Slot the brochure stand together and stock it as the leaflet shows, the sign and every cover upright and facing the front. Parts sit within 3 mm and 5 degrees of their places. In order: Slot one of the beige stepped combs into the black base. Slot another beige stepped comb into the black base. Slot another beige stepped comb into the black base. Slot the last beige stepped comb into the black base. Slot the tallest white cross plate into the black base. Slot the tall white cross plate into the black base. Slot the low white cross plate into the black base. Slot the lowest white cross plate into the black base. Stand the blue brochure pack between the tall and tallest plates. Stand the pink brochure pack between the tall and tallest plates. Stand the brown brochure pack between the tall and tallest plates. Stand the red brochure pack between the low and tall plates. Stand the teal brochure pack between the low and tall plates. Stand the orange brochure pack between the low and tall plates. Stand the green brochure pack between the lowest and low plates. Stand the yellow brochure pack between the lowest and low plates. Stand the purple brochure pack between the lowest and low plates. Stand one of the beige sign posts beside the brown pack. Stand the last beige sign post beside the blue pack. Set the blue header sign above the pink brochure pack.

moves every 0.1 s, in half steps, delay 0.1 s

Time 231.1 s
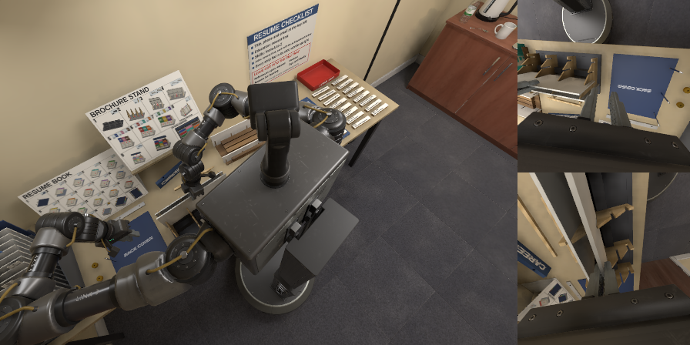C561 R420752355479597485561501421004e467660412 L376730306522597514414526456022e370647238

hold
R500504502
R500512502
R502530500
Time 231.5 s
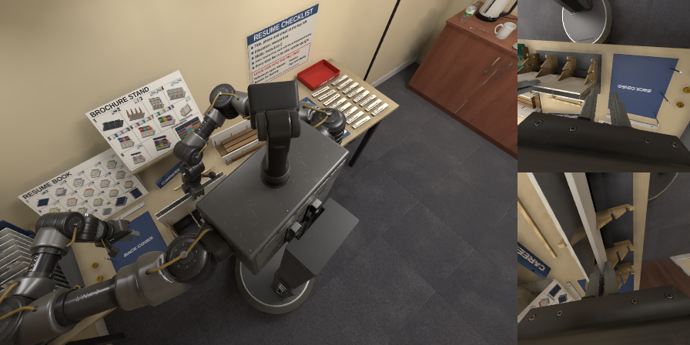C561 R420753355479597484561501421004e467661412 L376730306522597514414526456022e370647238

R502544500
R502550500
R500548502
R500534500
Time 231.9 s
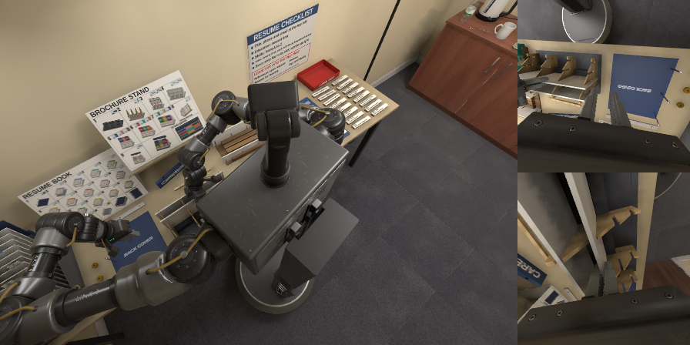C561 R420763355479596484561500421004e468667410 L376730306522597514414526456022e370647238

R502518500
R502506500
hold
hold
